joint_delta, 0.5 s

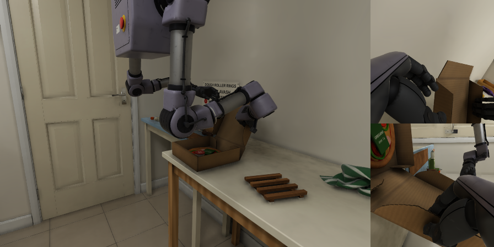R joints -8 -3 118 55 -76 -119, 447 -88 165, 74 30 -60, -27 95 15, 0, tips 15 40 123, 21 52 124, 5 51 125, -11 52 122, -30 57 109. L joints 1 37 106 106 -59 -2, 457 211 268, -17 -89 -41, -94 27 -21, 35, tips 15 -22 124, 23 -72 125, 5 -72 125, -13 -72 122, -33 -73 109. Torso joints 571. Base. Camera -250 -736 370, 48 85 -22, 87 -49 2

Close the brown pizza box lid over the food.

R500500500501500501500t508535480i498477487m500486492r500496498l500499500 L508403588268569834500t500500500i500501500m500501500r500501500l500500500
